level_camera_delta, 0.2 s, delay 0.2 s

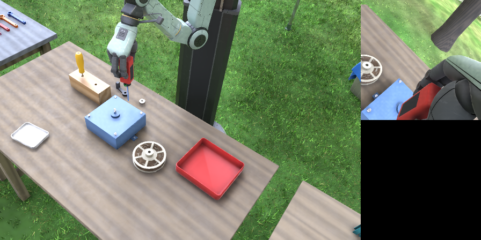R -143 757 926, 0 100 3, -42 3 -91, 35, tips 15 28 148, 31 81 150, 9 83 149, -13 52 68. Camera 1021, 6 74 67, 100 -7 0

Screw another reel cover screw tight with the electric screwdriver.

R552503459499513500485t504539486i498481494m499482493r500499500
